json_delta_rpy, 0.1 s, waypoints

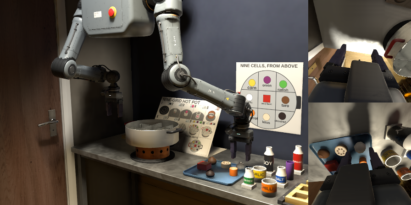R 266 -459 68, 0 0 -100, 4 -100 0, 56. L 184 265 197, 0 0 -100, -1 -100 0, 80. Base. Camera -1078 -1147 540, 74 66 -15, 66 -75 -3

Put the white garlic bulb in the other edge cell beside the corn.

{"right": {"position": {"x": -0.1, "y": -1.2, "z": -16.7}, "rotation": {"roll": -0.2, "pitch": -0.1, "yaw": -0.4}}, "left": {"position": {"x": 0.0, "y": 0.1, "z": 0.0}, "rotation": {"roll": 0.4, "pitch": 0.0, "yaw": 0.2}}, "base": {"forward": 0.4, "left": -0.1, "turn_left": 0.0}}
